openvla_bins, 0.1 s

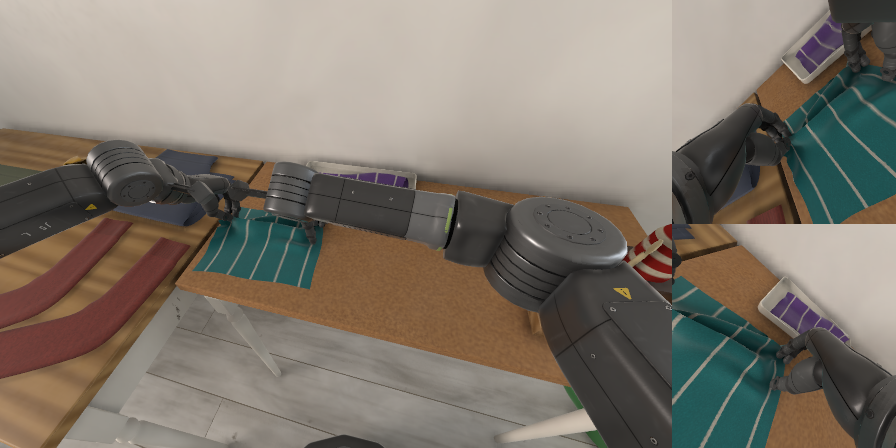R -45 12 585, 3 68 73, 22 -72 66, 35, tips 15 24 128, 25 75 129, 7 72 129, -10 40 60, -22 40 54. L -238 -12 582, 4 67 74, -33 71 -62, 0, tips 18 -53 119, 23 -65 124, 6 -55 124, -10 -43 56, -22 -42 51. Base. Head 12 36. Camera 453, -4 -68 -73

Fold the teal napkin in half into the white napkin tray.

127 129 128 127 127 127 255 128 127 128 126 137 125 126 132 127 128 128 128 128 128 128 128 128 128 128 128 128 0 128 128 128 128 128 128 128 128 128 128 128 128 128 128 128 128 128 128 128 128
